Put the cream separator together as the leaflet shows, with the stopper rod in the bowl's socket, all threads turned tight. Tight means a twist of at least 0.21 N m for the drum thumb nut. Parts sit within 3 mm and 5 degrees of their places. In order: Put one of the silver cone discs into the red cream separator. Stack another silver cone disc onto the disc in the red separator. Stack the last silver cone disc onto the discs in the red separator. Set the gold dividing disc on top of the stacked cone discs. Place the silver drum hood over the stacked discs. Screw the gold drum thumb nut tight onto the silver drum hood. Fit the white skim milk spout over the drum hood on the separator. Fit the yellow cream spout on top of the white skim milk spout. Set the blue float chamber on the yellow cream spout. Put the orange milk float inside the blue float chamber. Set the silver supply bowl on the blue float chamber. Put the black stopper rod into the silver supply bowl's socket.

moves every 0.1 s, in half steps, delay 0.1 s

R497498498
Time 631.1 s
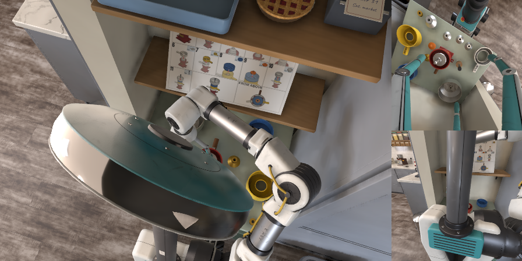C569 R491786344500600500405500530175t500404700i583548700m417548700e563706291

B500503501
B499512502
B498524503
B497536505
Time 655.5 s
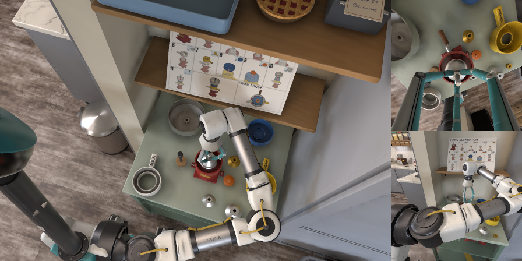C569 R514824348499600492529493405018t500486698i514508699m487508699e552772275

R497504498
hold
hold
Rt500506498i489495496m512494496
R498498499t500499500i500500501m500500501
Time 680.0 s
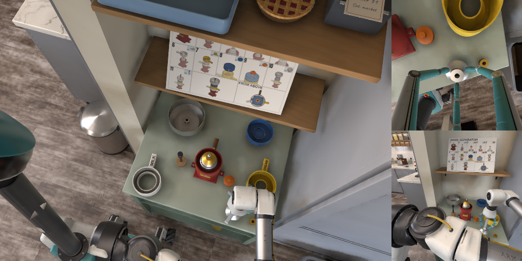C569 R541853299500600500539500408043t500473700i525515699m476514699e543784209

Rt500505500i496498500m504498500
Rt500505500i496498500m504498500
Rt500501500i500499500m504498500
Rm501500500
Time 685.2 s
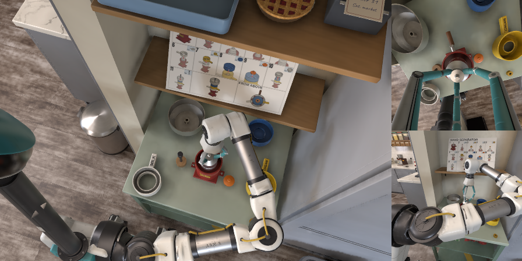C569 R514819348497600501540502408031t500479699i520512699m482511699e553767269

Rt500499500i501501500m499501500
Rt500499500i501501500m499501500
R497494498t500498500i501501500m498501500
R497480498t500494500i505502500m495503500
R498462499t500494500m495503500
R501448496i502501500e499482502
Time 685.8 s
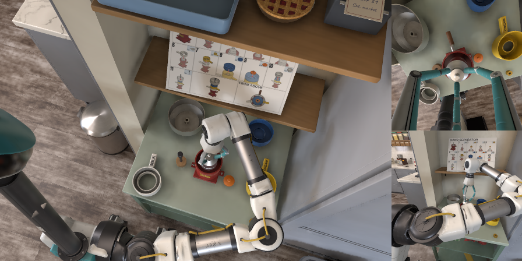C569 R514818347497600501540502408039t500475699i523514699m479513699e553767269

R505444489m498501500
R519456472499500497500
R536474454
R556504431498502496500
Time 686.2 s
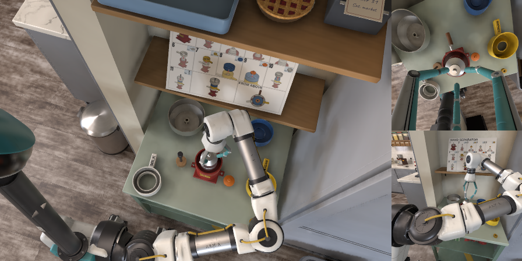C569 R516809345497600501540502408046t500471699i525515699m475515699e553765268

R567530415
R574550405499502497500
R574562405
R574568405499500497500
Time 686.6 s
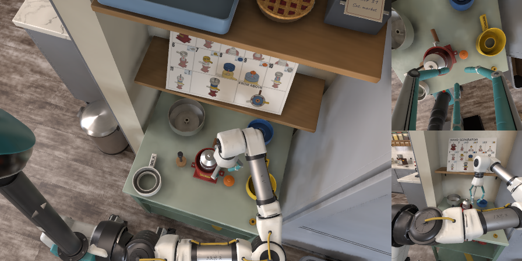C569 R528815331499600500539501408046t500471699i525515699m475515699e554771254

R572572407
R571574408499502497500
R570574407
R569576409
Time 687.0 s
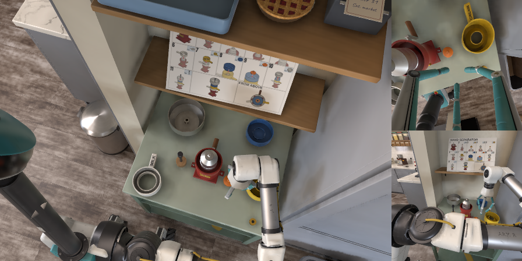C569 R541828315499600500538501408046t500471699i525515699m475515699e552780233

R567578410499500497500
R568582413e459550410
R566584416e458550419
R558584428e461544433
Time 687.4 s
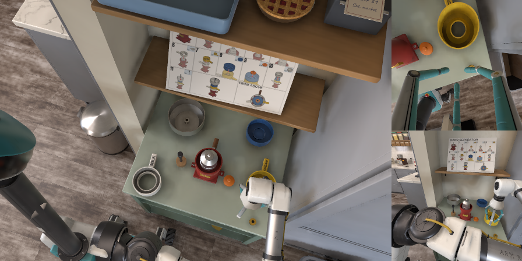C569 R553842300500600500538500408046t500471699i525515699m475515699e545787215

R547580440e466526446
R532566459e477514466
R520550475e488508482
R511530488500502500500
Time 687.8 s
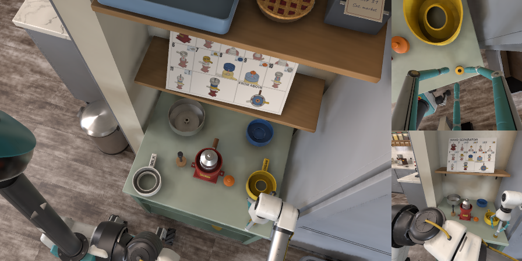C569 R561855291500600500538500408046t500471699i525515699m475515699e539793205

R504516493
R499506497
hold
hold
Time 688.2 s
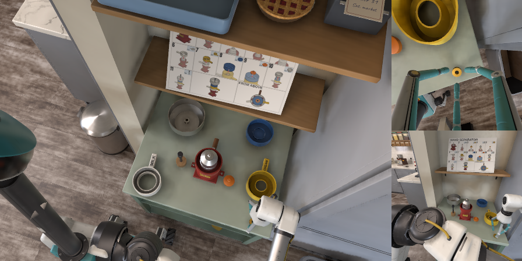C569 R562858290500600500537500407046t500471699i525515699m475515699e538794204

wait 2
R496514495
R494528494500498500500
R494536494
R496532495
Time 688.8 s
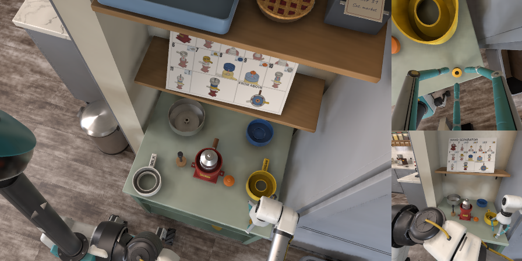C569 R562861290500600500538500407046t500471699i525515699m475515699e538794203

R497524498
R497516498e500508500
hold
hold
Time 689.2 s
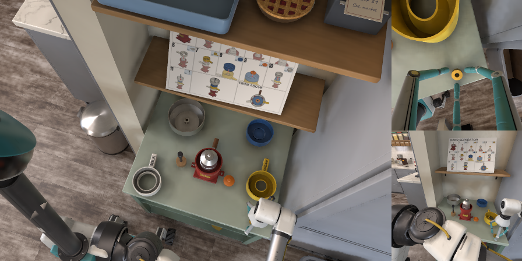C569 R562865289500600500538500408046t500471699i525515699m475515699e538794203

hold
hold
Rt500504500i496497500m503498500
hold
Rt500504500i496497500m503498500
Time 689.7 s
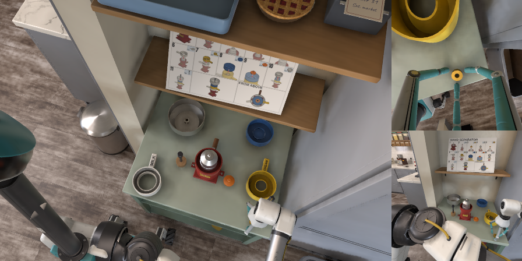C569 R562866289500600500538500408045t500471699i525515699m475515699e538794203

Rt500504500i496498500m503498500
Rt500504500i496498500m503498500
Rt500504500i496498500m503498500
Rt500504500i496498500m503498500
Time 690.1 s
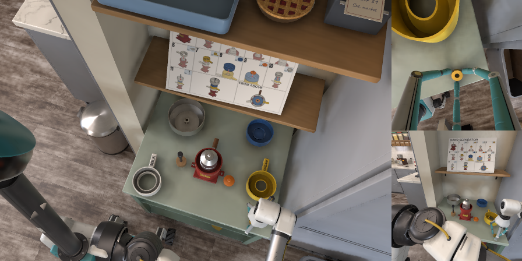C569 R562866289500600500538500408033t500477699i519511699m479512699e538794203

Rt500504500i496498500m503498500
Rt500504500i501500500m503498500
Rt500501500i498499500m501500500
Rt500506498i490494497m508495498
Rt500511496i484491494m515491495
R497488498t500511496
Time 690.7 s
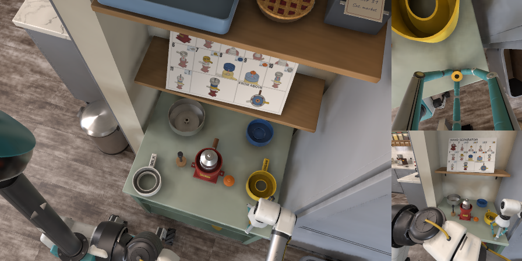C569 R562866289500600500538500408025t500482699i516509700m483510699e538794203

R496472499501498498500i487492495
R487446506501490498500
R475420519501474498500i487493495e510494517
R460406534500454500500m514491494
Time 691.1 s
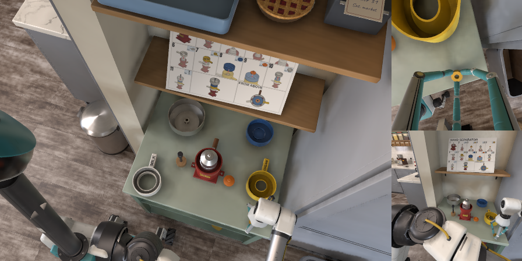C569 R561863290500600500540500408023t500483699i515509699m483510699e538794203

R452406547500436500500
R448412556500426500500t500511496i485491494m516490493
R444422561500420500500t500513496i483490493m518489493e538474562
R446428562500418500500t500514495i481489492m520488492e537476571
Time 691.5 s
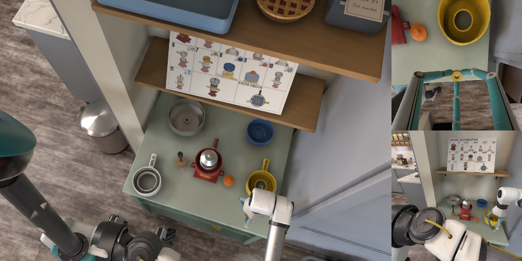C569 R554847297501600501567500426023t500483698i515509699m483510699e542791209

R448432564500418500500e535474574
R448434564499418502500i481490493m520487492e532472574
R448436564500418500500
R448438564500418500500
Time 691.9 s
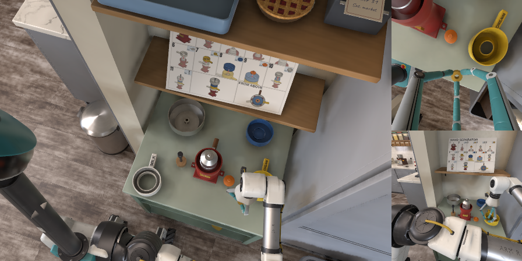C569 R546836308500600501594500466022t500484698i515509699m483510699e548786221

R446438562500418500500
R448438564500418500500
R448438564500418500500
R448438564500418500500
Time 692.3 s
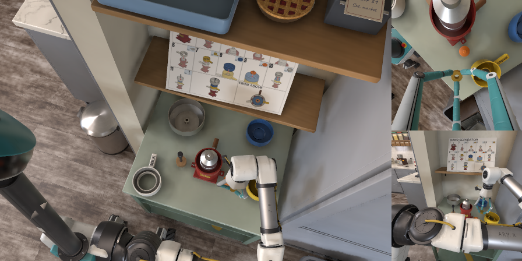C569 R538827317500600501600500508022t500484698i515509699m483509699e552780235

R446438562500418500500
R445438564500418500500
R448440564500418500500
R448444564500418500500e497458580
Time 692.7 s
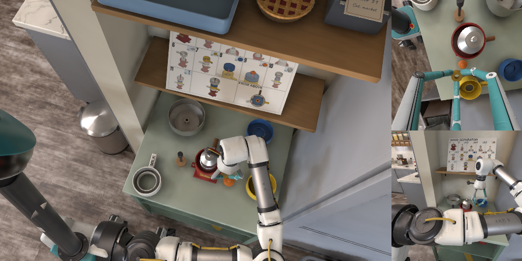C569 R528816330500600500581500559022t500484698i515509699m483509699e554773250

R448448564500418500500e494458578
R448458559502422501500e493464572
R454474554502430501500e491476564
R464492543500444500500e493486546
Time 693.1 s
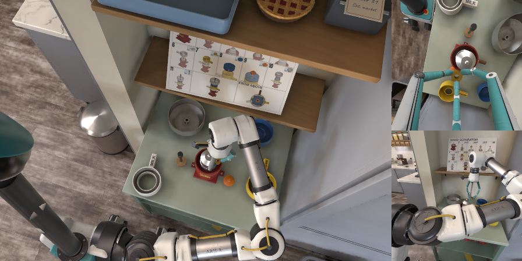C569 R520807341500600500545500589022t500484698i515509699m483509699e553765265

R475506527500462500500e497494527
R483512515500478500500
R491514506502488501500
hold
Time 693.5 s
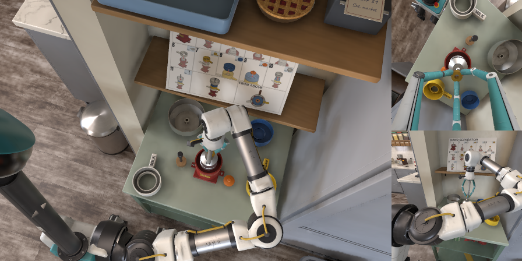C569 R515807347499600499521501598022t500484698i515509699m483509699e552763271

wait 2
R496498499
hold
Rt499513496i480491492m521487491
hold
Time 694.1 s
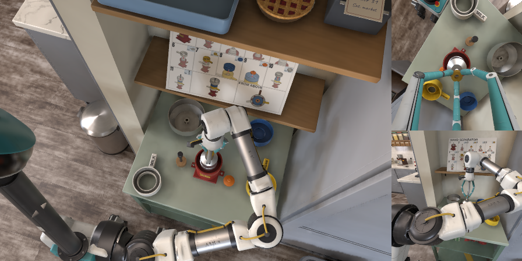C569 R515809348499600500517500599022t500484698i515509699m483509699e552764271

hold
R495504497501500498500
R492510494502500497500
R492514494
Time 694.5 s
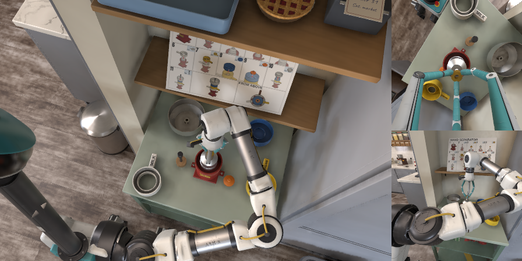C569 R515809348499600500517500599022t500484698i514509699m483509699e552764271

R493512496t499513496i481490493m521488492
R497512498501500498500
R497510498t499508498i489494496m515491494
R497508498t499508498
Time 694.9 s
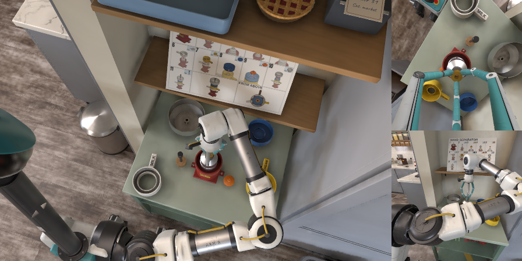C569 R514812347500600501517499599022t500484698i514509699m483509699e552765271

R497504498t499509498m516490494
R498502499t499509498
hold
Rt499509497
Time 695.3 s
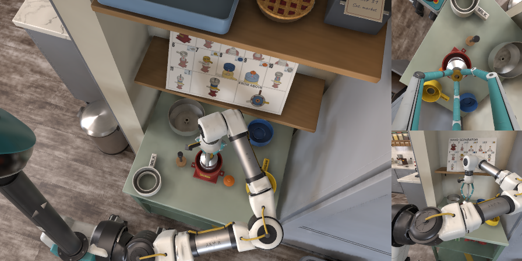C569 R514813347501600501517499599023t500483699i515509699m483509699e552765270

Rt499509497
Rt499509497
Rt499509498
R497498498500518500500
R498498499499550502500
R498498499499586502500
R499498497499612502500e501496496
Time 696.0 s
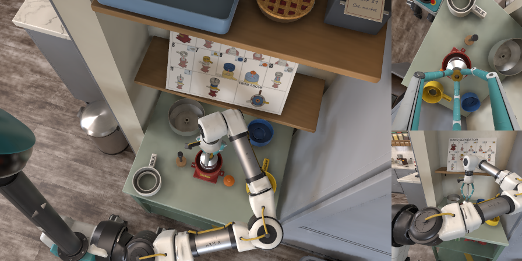C569 R514814347501600501522499597023t500483699i515509699m483510699e552765271

R499498497499628502500
R499498497500634500500t499510497i486494496m516488493
R499500497500636500500t499511496i483494494m517486492
R498498496498636499500t499513495i480493493m519485491
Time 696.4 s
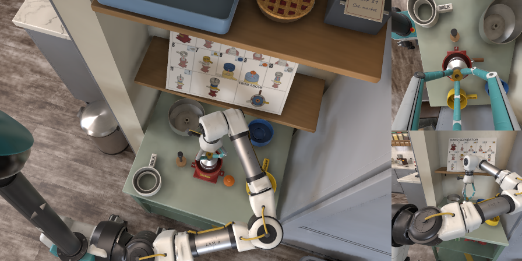C569 R514814347500600500583500556023t500483699i517508699m485510698e552765270

R498498496500638500500t499514495i478493493m519485491
R498498496500638500500t499514496
R496498495500638500500t499514496m519484492
R496498495500638500500
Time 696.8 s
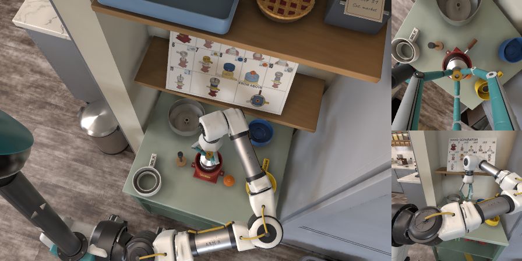C569 R514814347500600500598500480023t500483699i517508699m485510698e552765271

R495498497500638500500
R495498497500638500500
R495498497499636502500
R495498497499636502500
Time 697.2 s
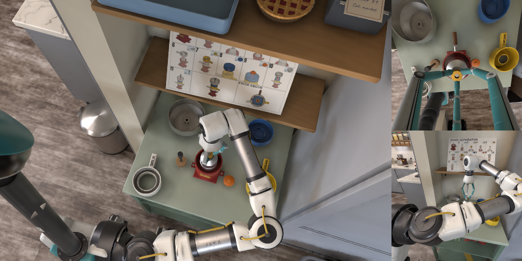C569 R514814348500600501561501421023t500483699i516508699m485510698e552766271

R494498498499638502500i478495493m518484491
R494498498498638499500
R494498498498638499500
R493498500500636500500m518485492
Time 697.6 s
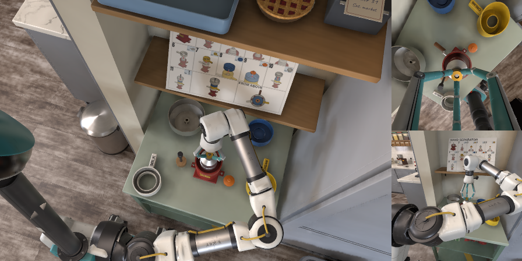C569 R515814348500600500475500403023t500483699i516508699m484509698e553766271

R493498500500636500500
R494498501500636500500
R494498501500638500500
R494498501500638500500
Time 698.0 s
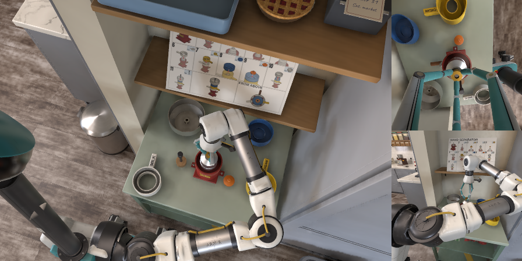C569 R515814347500600500413500451023t500483699i516508699m484509698e552766271

R496498502500638500500
R496498502500638500500
R497498501500632500500
R497498501503620499500
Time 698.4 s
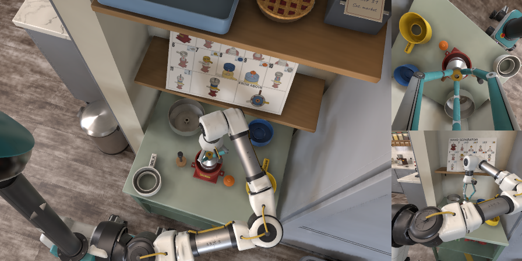C569 R514814347500600499404500529023t500483699i516508699m484509698e552767272

R497498501503592499500
R499498502500556500500
R499498502500524500500
hold
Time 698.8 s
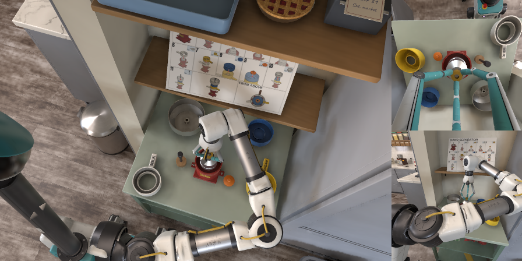C569 R514814347500600500436500577023t500483699i515509699m484508698e552767272

hold
hold
R499498502501502498500t500507498i490497497m509493497
R499498502501498498500t500499500i500500501m500500501
R499498502500470500500i501501500m499500500
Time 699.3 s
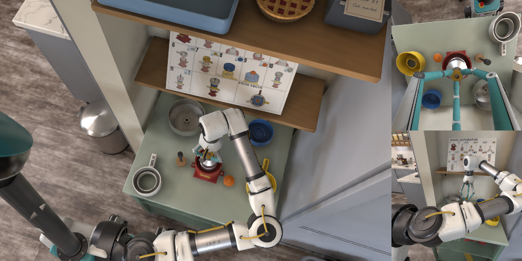C569 R514814347500600499439501579023t500483699i515509699m483509699e552767272

R499498502502434501500t500499500i501501500m499500500
R497498501502400501500t500499499i501501499m498501499
R496498499502380501500t500498500i501501500m498502500
R496498499501370498500t500492500i507504499m494504500e500502500
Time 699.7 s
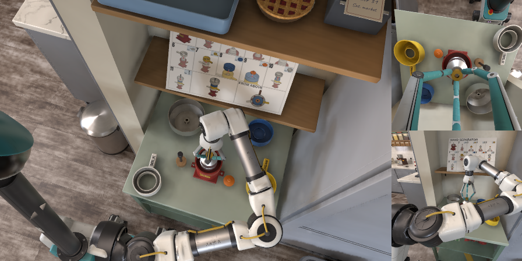C569 R515814348500600500418500557028t500480699i518510700m482509699e553768272

R496498499501366498500i506504500
R494496498501366498500
R495496497500364500500m499501501
R497496498500364500500m499501501
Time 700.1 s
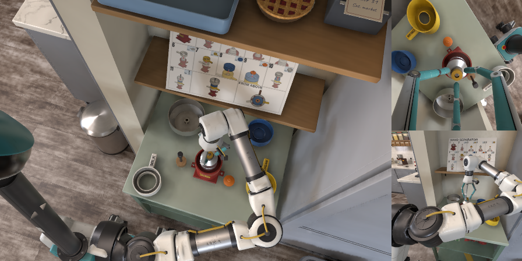C569 R514814348500600500400500494042t500472699i524514699m476513699e553768272

R497498498500364500500i501500500e502502494
R497498498500364500500t500500501
R495496497500366500500
R496498495500366500500
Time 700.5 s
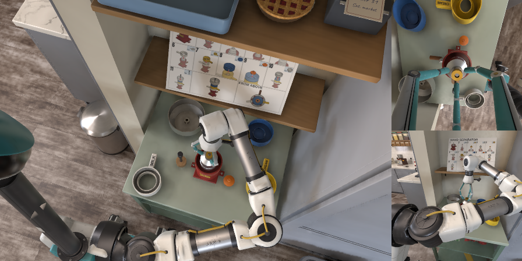C569 R514814348500600500443500418044t500472699i524514699m475514700e553768272

R498498496501364498500
R498498496501364498500e502504494
R498498496500364500500
R498496499500364500500
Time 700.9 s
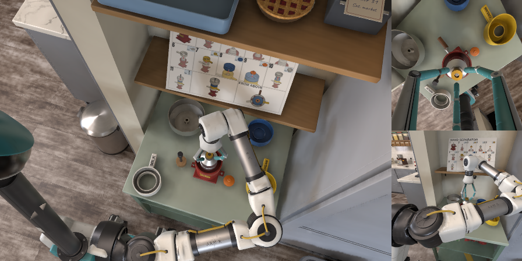C569 R514814347500600500518500402044t500472700i525514699m475514700e553769272

R498498499500364500500
R498496499500366500500
R499496497500366500500e502502494
R499498497500364500500
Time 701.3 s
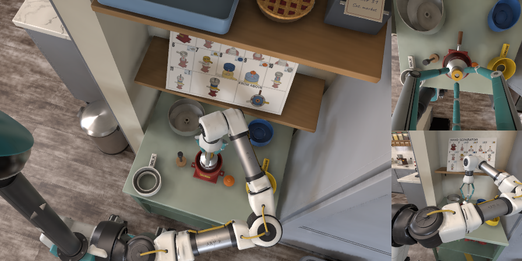C569 R514814347500600500583500444044t500472700i525514699m475514700e553770273

R498498499500364500500
R498498499500364500500
R498498499500364500500
R498496499500366500500e502502494
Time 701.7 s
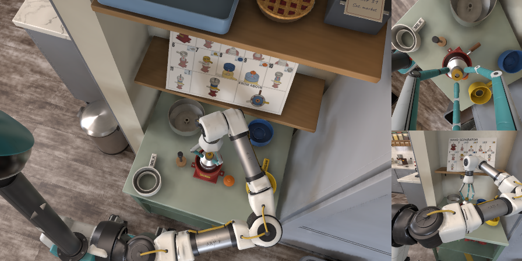C569 R514814347500600500599500510044t500472700i525514699m475514700e553770273

R498496499500366500500
R497496501500364500500
R497498501500366500500
R497498501500376500500
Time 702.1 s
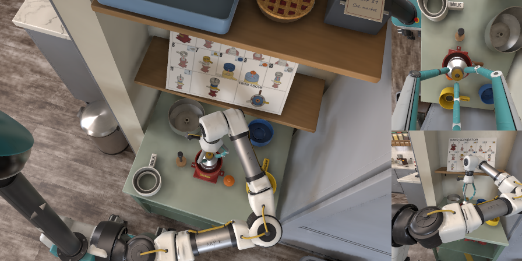C569 R514814347500600500554500584044t500472700i525514699m475514700e553770273

R498498499500392500500e500504500
R498498499500426500500
hold
hold
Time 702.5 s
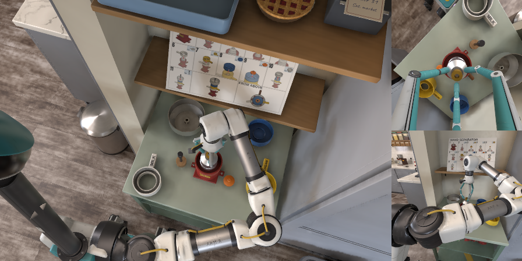C569 R515814347500600500497500600044t500472700i525514699m475514700e553771273

hold
hold
hold
Rt500506500i496498501m505498500
R497496498500502500500
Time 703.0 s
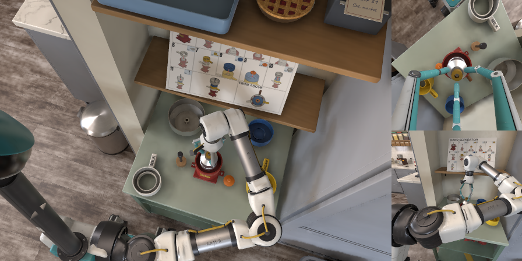C569 R515814347500600500487500599043t500472700i525514699m475514700e553771273

R497496498500504500500t500506500i496497500m505497500
Rt500506500i495497500m505497500
R498498499500504500500t500506500i495497500m505497500
R497498501500506500500t500502500i495497500m505497500
